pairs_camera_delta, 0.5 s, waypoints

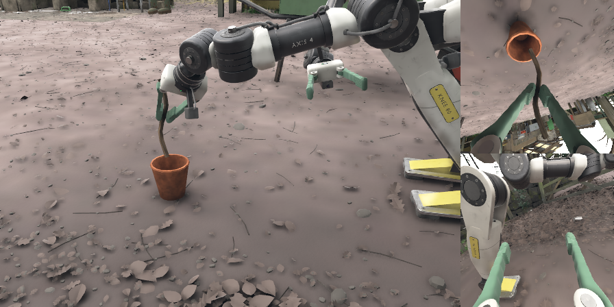R 277 -171 993, -1 49 -87, -98 15 10, 124. L -166 -99 969, -44 44 78, -90 -20 -39, 10. Camera 563, -1 -90 -43

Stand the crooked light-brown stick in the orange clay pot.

R: position x=+0 y=+0 z=+0 | L: position x=-2 y=-5 z=+16 rotation rx=+5.1 ry=+0.3 rz=-5.1 grip=-9
